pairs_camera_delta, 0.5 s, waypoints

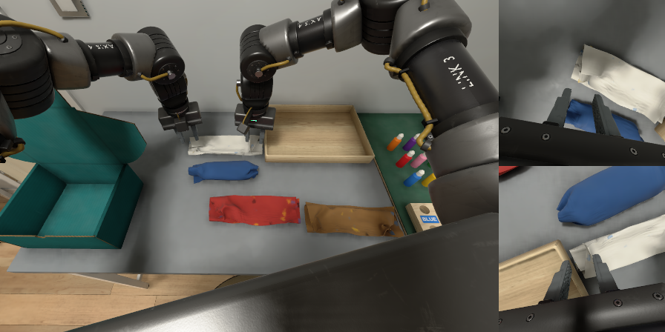R 16 -89 674, 0 53 85, -99 -14 8, 34. L -196 -93 677, 1 53 85, 97 -22 12, 34. Base. Head -14 55. Camera 595, 0 -57 -82

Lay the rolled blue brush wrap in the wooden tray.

R: position x=+0 y=+6 z=-2 rotation rx=-0.6 ry=+2.9 rz=+6.5 grip=+39 | L: position x=+1 y=+6 z=-2 rotation rx=-0.5 ry=-3.9 rz=-4.5 grip=+38 | base forward=+0 left=+0 turn_left=+0.0
